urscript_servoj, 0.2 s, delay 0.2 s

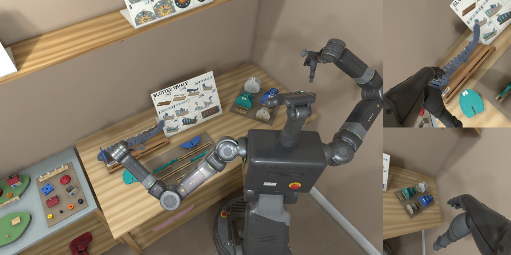R joints 113 38 -59 106 84 -114 64, 406 -156 517, 0 0 -100, 100 0 0, 96, tips 15 -12 123, 21 106 124, 4 106 125, -13 107 122, -28 104 102. L joints -43 42 89 91 71 -85 -32, 93 731 194, -1 7 -100, -93 -36 -1, 96, tips 15 23 117, 21 -112 120, 4 -113 121, -12 -114 118, -29 -111 98. Torso joints 320. Base. Camera -607 285 1360, 61 8 -79, 8 -100 -4
servoj([1.9794, 0.6667, -1.0327, 1.8508, 1.4660, -1.9834, 1.1087]) # right
rq_move(0) # right
set_thumb([0.015, -0.012, 0.123]) # right
set_index([0.021, 0.106, 0.124]) # right
set_middle([0.004, 0.106, 0.125]) # right
set_ring([-0.013, 0.107, 0.122]) # right
set_little([-0.028, 0.104, 0.102]) # right
servoj([-0.7442, 0.7357, 1.5549, 1.5883, 1.2379, -1.4860, -0.5651]) # left
rq_move(0) # left
set_thumb([0.015, 0.023, 0.117]) # left
set_index([0.021, -0.112, 0.120]) # left
set_middle([0.004, -0.113, 0.121]) # left
set_ring([-0.012, -0.114, 0.118]) # left
set_little([-0.029, -0.111, 0.098]) # left
set_torso([0.320])
set_base([0.000, 0.000, 0.0000])

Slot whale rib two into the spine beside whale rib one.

servoj([-0.6770, 0.6571, 1.4321, 1.5233, 1.1967, -1.3547, -0.6720]) # left
set_thumb([0.015, 0.021, 0.118]) # left
set_index([0.021, -0.113, 0.120]) # left
set_middle([0.004, -0.114, 0.121]) # left
set_base([0.000, 0.000, -0.0005])
